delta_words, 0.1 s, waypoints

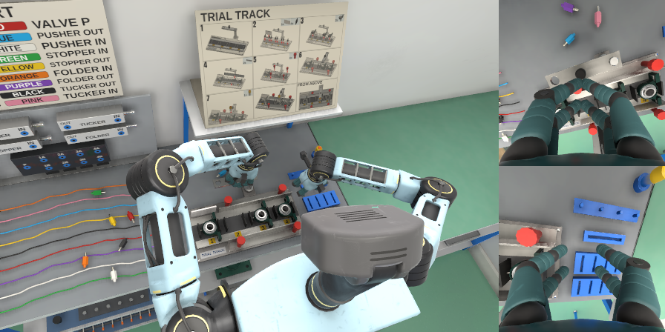R 364 1021 574, 10 97 21, 89 -18 43, 40, tips 18 -28 131, 19 28 131, -19 28 131, -19 -28 131. L 110 947 539, -5 99 14, 100 6 -3, 0, tips 18 6 131, 19 -6 132, -19 -7 131, -19 5 131. Base. Camera 1107, 13 84 52, 99 -15 0

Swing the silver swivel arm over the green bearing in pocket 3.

R right 30 down 10 away 70 tipaway 6 ccw 47 tipright 19 open 1i500500500m500500500r500500500 L left 4 away 26 tipaway 2 ccw 19 tipright 3t500497498i500506497m500504498r500495497 B500500500
